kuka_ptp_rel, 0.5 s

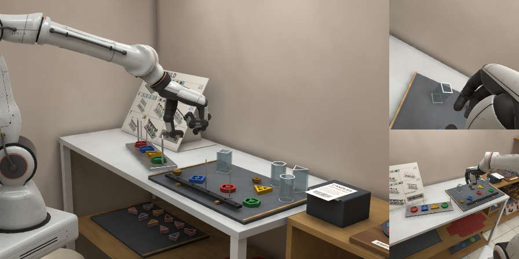R joints 43 -14 123 4 35 -25, 460 -312 945, 9 -4 -100, 81 -57 10, 15, tips 24 41 154, 24 93 157, 9 62 105, -14 57 94, -30 55 85. Torso joints 340. Base. Camera -880 -1125 1350, 84 49 -24, 51 -86 0

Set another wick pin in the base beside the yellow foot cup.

PTP_REL {A1 10.87, A2 4.48, A3 -2.24, A4 4.03, A5 -1.46, A6 -5.40}
GRIP(15.8)
